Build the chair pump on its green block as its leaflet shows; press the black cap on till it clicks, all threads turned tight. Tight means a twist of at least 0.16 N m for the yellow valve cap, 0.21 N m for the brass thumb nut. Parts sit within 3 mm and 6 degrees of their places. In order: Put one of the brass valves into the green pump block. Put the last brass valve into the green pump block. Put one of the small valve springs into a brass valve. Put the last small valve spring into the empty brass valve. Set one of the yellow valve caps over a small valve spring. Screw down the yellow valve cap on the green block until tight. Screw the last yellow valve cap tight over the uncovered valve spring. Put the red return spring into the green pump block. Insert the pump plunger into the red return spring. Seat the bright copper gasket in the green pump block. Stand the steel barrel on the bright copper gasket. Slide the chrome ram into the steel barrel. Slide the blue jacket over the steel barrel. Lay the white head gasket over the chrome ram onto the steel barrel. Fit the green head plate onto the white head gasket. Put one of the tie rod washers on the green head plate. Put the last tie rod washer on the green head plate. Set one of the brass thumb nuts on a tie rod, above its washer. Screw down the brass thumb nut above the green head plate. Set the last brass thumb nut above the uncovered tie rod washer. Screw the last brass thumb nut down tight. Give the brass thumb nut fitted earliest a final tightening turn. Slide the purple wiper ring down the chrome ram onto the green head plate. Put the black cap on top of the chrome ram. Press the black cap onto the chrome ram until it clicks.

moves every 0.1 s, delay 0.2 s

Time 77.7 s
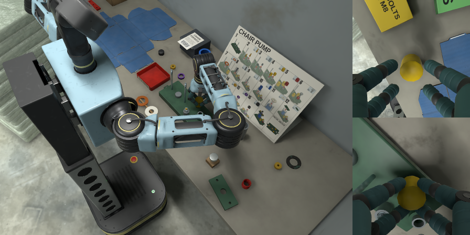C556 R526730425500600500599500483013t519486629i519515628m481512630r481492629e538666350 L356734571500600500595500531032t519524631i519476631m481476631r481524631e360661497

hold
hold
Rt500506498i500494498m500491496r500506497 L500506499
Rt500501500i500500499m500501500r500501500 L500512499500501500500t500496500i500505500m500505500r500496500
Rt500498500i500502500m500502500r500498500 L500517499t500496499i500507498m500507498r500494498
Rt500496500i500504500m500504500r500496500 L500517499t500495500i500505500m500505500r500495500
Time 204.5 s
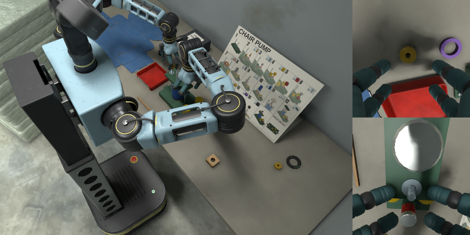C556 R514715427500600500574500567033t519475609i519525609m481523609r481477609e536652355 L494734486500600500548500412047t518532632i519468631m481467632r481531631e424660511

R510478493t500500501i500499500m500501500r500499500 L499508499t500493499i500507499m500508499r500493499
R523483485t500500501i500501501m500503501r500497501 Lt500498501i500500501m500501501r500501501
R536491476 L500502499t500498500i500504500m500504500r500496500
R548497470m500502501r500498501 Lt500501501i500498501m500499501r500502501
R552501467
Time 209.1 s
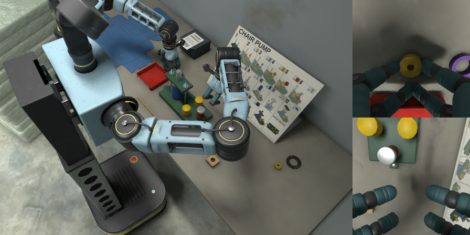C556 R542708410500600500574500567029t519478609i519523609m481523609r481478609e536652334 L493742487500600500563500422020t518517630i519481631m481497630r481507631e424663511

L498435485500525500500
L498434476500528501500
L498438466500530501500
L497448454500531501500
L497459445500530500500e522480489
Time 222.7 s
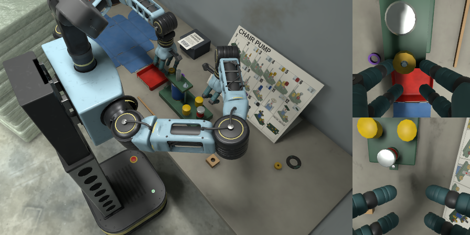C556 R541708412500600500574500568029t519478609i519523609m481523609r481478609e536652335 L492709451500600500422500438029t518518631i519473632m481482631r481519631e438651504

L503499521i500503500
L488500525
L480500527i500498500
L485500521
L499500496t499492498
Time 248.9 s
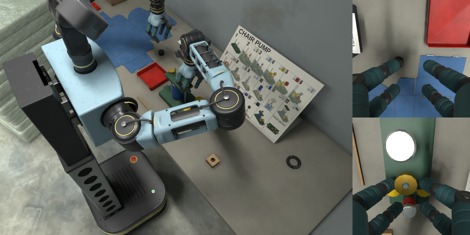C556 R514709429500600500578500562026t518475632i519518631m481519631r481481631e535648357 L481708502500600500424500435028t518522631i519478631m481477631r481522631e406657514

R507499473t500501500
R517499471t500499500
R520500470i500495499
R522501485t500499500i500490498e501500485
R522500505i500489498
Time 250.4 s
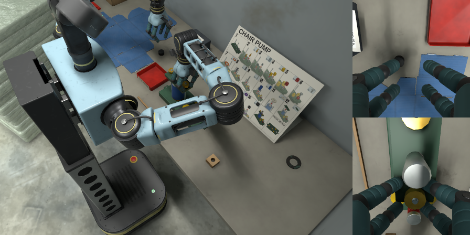C556 R509709430500600500579500562019t519482631i519518631m481519631r481481631e535648357 L481709503500600500424500435028t518522631i519478631m481477631r481522631e405657514

R523500483t500499500i500490498e501500483
R523499504i500489498
R509500519i500495499
R491500524i500499500
R481500526i500501500
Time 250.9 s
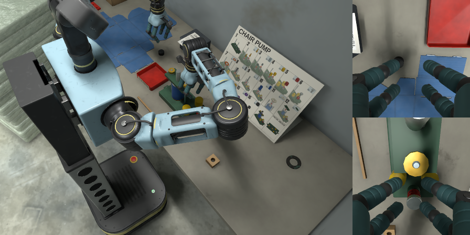C556 R517709422500600501579500562021t519482631i519519631m481519631r481481631e536648348 L481708502500600500424500435028t518522631i519478631m481477631r481522631e405657514

R479499527
R481499519t501505499
R486500506500499500500t502504499i500506501m500504500r500495501
R499500490500488500500i500505500r500495500
R510499482501474500500t501497500m500504500e503501482
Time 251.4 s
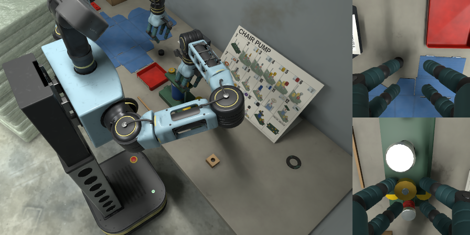C556 R513709431500600500578500562025t518477632i519518631m481519631r481481631e535648359 L481708502500600501424500435028t518522631i519478631m481477631r481522631e406657513

R512499485501464500500t500498500r500498500e503502485
R509499494501460500500i500501500e501503496
R504500503500459500500e501505502
R502500506500458500500e500505506
R501500506500458500500e500504506
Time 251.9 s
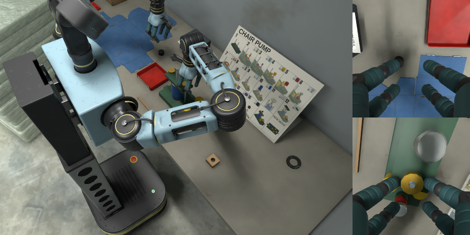C556 R515709428500600501553500585030t519477631i519523631m481523631r481476631e536649355 L481708502500600500424500435028t518522631i519478631m481477631r481522631e405657514

R501499505500460500500t500505500i500496500m500494500r500505500
R500499503500472500500
R500500501500485500500t500505500i500495500r500505500
Rt500501500i500501500m500494500r500505500
Rm500494500r500505500
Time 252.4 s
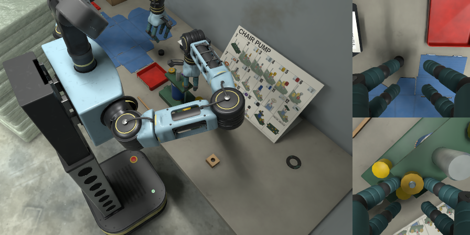C556 R516709430500600500500500600025t519480631i519522631m481520631r481479631e536650357 L481708502500600500424500435028t518522631i519478631m481477631r481522631e405657514

Rm500494500r500505500
Rm500494500r500505500
Ri500499500m500494500r500505500
Rm500494500r500505500
Rm500494500r500505500
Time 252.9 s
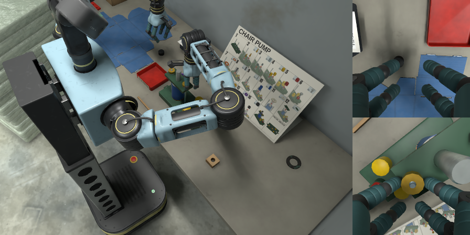C556 R516709431500600500495500600026t519481631i519523631m481512631r481486631e536651357 L481708502500600500424500435028t518522631i519478631m481477631r481522631e405657514

Rr500505500
Rr500505500
Rt500505498i500493498m500493497r500506497
Rt500514495i500480493m500481489r500518490
Rt500521491i500469486m500471480r500527482
R499499499t500522490i500467484m500470478r500529480
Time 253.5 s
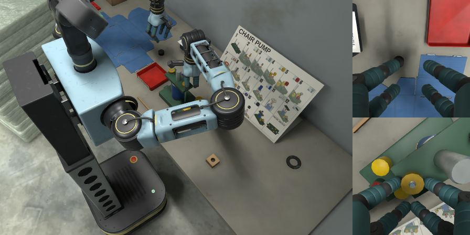C556 R516709431500600500495500600024t519481631i519522631m481505632r481493631e536651357 L481708502500600500424500435028t518522631i519478631m481477631r481522631e405657514

R499499499500501500500r500529480
R498499497500511500500m500470479
R498499495500523500500
R498499494500533500500
R498499493500537500500t500518492i500472487m500474483r500525484
R498499493500538500500t500519492i500471486m500473482r500526483e499494497
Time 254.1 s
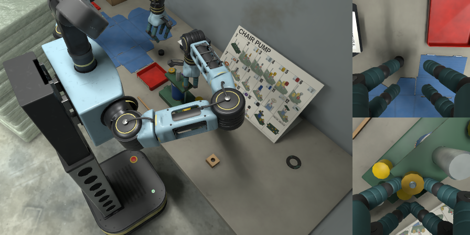C556 R515709430500600500515500599020t519484630i519520631m481504630r481494630e536651356 L481708502500600500424500435028t518522631i519478631m481477631r481522631e405657514

R497499493500538500500t500520491i500469484m500470479r500529480
R497499494500539500500
R496499494500537500500
R497499496500527500500
hold
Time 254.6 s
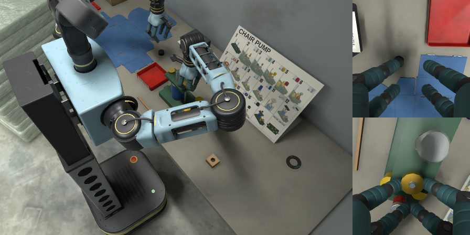C556 R515709428500600500560500580019t518484630i519519631m481504630r481494630e536649354 L481708502500600500424500435028t518522631i519478631m481477631r481522631e405657514

hold
hold
hold
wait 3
R500499500i499469484
Ri499469484
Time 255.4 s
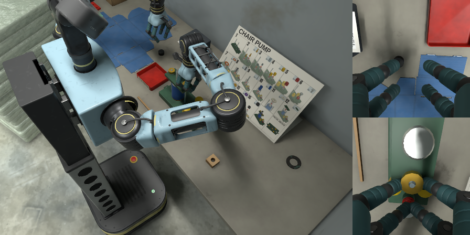C556 R514709427500600500572500569019t517484630i519519631m481504630r481494630e536649354 L481708502500600500424500435028t518522631i519478631m481477631r481522631e405657514

Ri498469484
Ri498469484
Ri498469484
Rt502520491i498469484
Rt501515494i498476489m500477485r500523486
Rt500505498i499491497m500492496r500508496
Rt500499500i500501500m500501500r500499500
Rt500497500i500503500m500503500r500497500
Rt500496500i500505500m500505500r500495500
Rt501490500i500511500m500519500r500484500
R499499499t501488500i500508500r500484500
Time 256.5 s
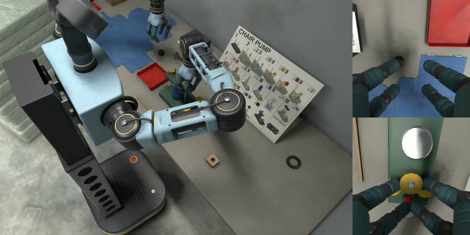C556 R514709427500600500573500569024t517481630i519521631m481506631r481492631e536649354 L481708502500600500424500435028t518522631i519478631m481477631r481522631e405657514

Rt501494500i500502500m500515500
Rt501501500i500497500r500493500
hold
Ri500498500
Rm500501500
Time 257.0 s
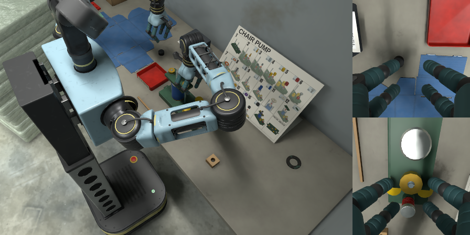C556 R514709427500600500573500568039t518472630i519527631m481524631r481475631e536648354 L481708502500600500424500435028t518522631i519478631m481477631r481522631e405657514

R500498499
R500490499500499500500
R499480499500494500500t500499500m500499500r500501500
R499472499500479500500t500503500i500494499m500493499r500506499
R498470500500463500500t500499500i500500501m500499500r500500501e497490502
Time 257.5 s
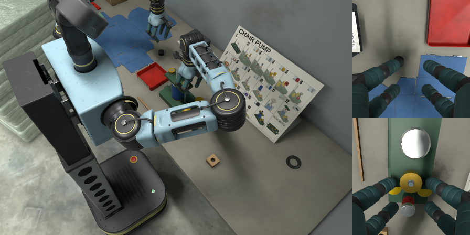C556 R514707427500600500573500569036t519474630i519526631m481525631r481475631e536648354 L481708502500600500424500435028t518522631i519478631m481477631r481522631e405657514

R496470502500450500500t500505499i500492498m500492498r500507498
R494472504500443500500t500500501i500502501m500503501r500497501
R492475506500440500500i500502500r500498500
R490479508500439500500m500505501e497498514
R487483511500439500500e497499517
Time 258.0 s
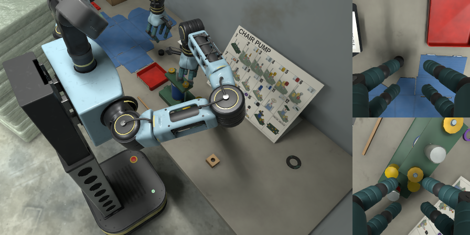C556 R513696428500600500523500597030t519476631i519522630m481521631r481478630e535645355 L481708502500600500424500435028t518522631i519478631m481477631r481522631e405657514

R486486512500439500500e496499519
R484491513500439500500e496502521
R484494514500439500500e496504521
R484497514500439500500e496506521
R484499514500439500500e496507520
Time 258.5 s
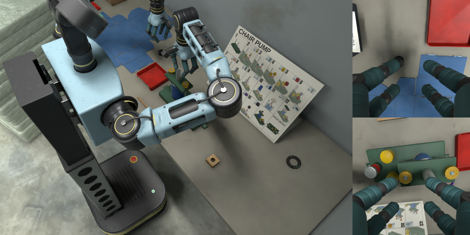C556 R508689433500600500440500580034t519475631i519525631m481525631r481475631e534644361 L481708502500600500424500435028t518522631i519478631m481477631r481522631e405657514

R483501514501439500500e495508521
R483503514501439501500e495508520
R484505513500439500500e494508520
R484506513500439500500e494509519
R484508513500439500500e494510518
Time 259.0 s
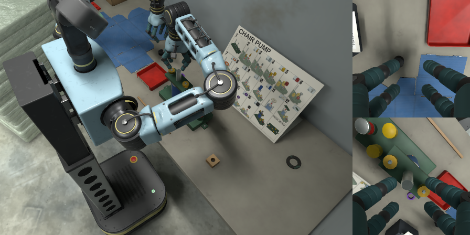C556 R501690441500600500400500497034t519475631i519525631m481525631r481475631e531648372 L481708502500600500424500435028t518522631i519478631m481477631r481522631e405657514

R484509513501439500500e494511518
R485513513501439501500e494512517
R486516511501440501500e494513516
R488520510501440500500e495514513
R490523507501442500500e496515511
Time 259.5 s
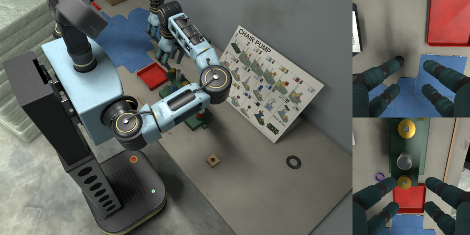C556 R495694446500600500432500427034t519475631i519525631m481525631r481475631e529651378 L481708503500600500424500435028t518522631i519478631m481477631r481522631e405657514

R493527505501450500500
R496528502500461500500
R498527500500475500500
R500522499
R500514498
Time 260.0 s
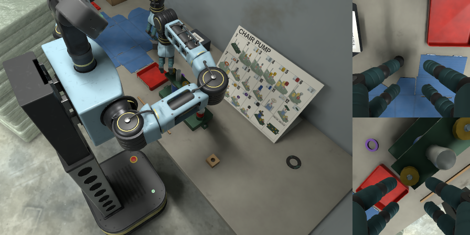C556 R492704449500600500497500400034t519475631i519525631m481525631r481475631e528657382 L481708503500600500424500435028t518522631i519478631m481477631r481522631e405657514

hold
R499502498
hold
hold
hold
Rt500506500i500496500m500495500r500504500
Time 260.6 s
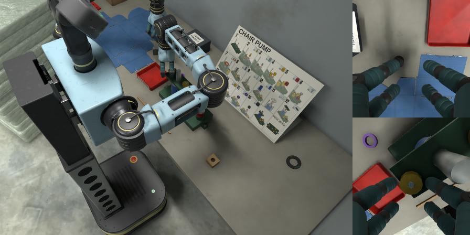C556 R492709449500600500504500400034t519475631i519525631m481525631r481475631e528660382 L481708502500600500424500435028t518522631i519478631m481477631r481522631e405657514

hold
Rt500506500i500496500m500495500r500504500
Rt500506500i500496500m500495500r500504500
Rt500501499i500496500m500495499r500504500
Ri500496500m500495500r500504500
Rt500500499i500501500m500495500r500504500
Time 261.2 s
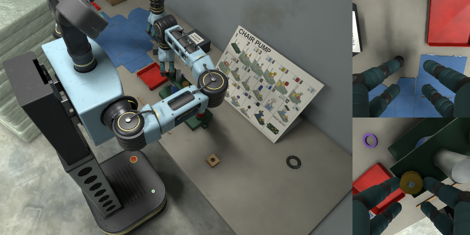C556 R492709449500600500504500400024t519480632i519521631m481520631r481479631e528660382 L481708503500600500424500435028t518522631i519478631m481477631r481522631e405657514

Ri500501500m500496500r500504500
Rm500495500r500504500
Rm500495500r500504500
Rm500495500r500504500
Rm500495500r500504500
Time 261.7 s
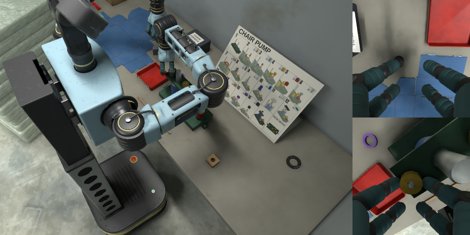C556 R492709449500600500504500400025t519480631i519521631m481514631r481485631e528660382 L481708503500600500424500435028t518522631i519478631m481477631r481522631e405657514

Rm500495500r500499500
Rm500495500
Rt500505499i500493498m500494498r500506498
Rt500512496i500482494m500486492r500517493
Rt500511496i500484494r500516493
